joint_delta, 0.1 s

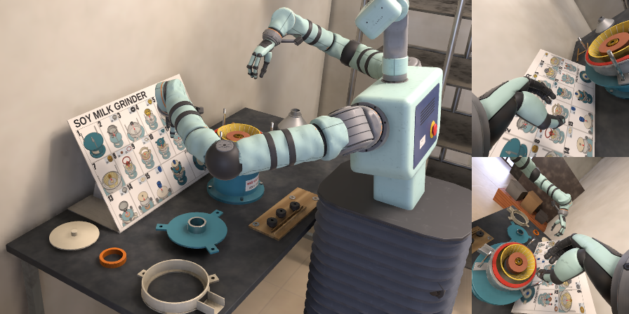R joints 77 57 -38 96 -98 87 129, 517 -101 386, 4 17 -99, 17 97 17, 22, tips 13 22 104, 18 57 106, 3 56 105. L joints 62 66 -38 89 110 -66 2, 605 240 290, 12 -13 -98, -68 71 -18, 34, tips 13 -16 105, 20 -62 105, 6 -63 105. Torso joints 216. Base. Camera -315 1410 978, 45 -76 -46, -85 -53 5

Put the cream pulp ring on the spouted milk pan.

R500499499499500500500501t501500500m500500500 L500500500499500500499509t500507500i499491501m499495501 B500500500
